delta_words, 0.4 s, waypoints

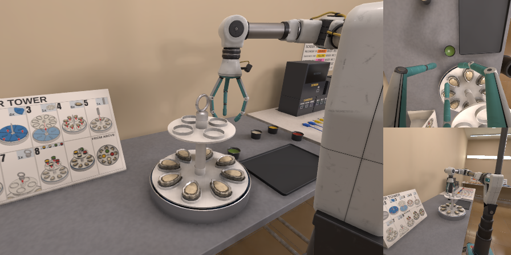R 130 256 725, 0 100 0, -5 -1 -100, 65, tips 0 -39 200, 34 19 200, -34 19 200. Base. Camera 1253, 1 38 92, 100 -1 0

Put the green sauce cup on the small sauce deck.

R right 44 down 127 away 8 ccw 5 open 1t500500500i500500500m500500500 B500500500
